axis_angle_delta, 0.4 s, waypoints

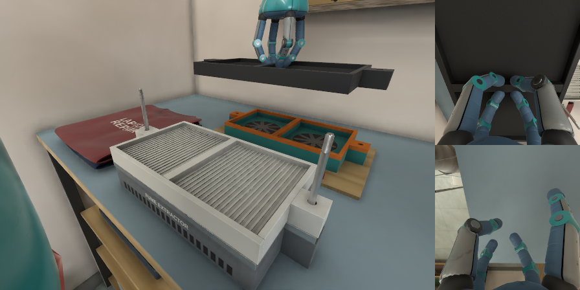R 398 -115 229, 0 0 -100, 80 -61 0, 20, tips 0 -20 123, 75 0 122, 0 14 124, -32 0 123. L 521 303 215, 0 -1 -100, -63 -78 0, 17, tips 0 15 122, 15 0 122, 0 -16 122, -16 0 122. Base. Head 47 27. Camera 140 67 248, 61 65 -45, 73 -68 0

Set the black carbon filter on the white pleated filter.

right position: 0.0 0.0 0.0; gripper: 2.1; thumb: 0.0 0.0 0.0; index: 0.0 0.0 0.0; middle: 0.0 0.0 0.0; ring: 0.0 0.0 0.0
left position: -15.8 -0.9 0.6; rotation: -0.47 0.51 0.72 0.6; gripper: 0.2; thumb: 0.0 -1.5 -0.9; index: -2.4 -0.4 -1.5; middle: 0.0 2.2 -1.4; ring: 2.3 -0.4 -1.5
base: 0.0 0.0 0.0
head: -0.2 0.0
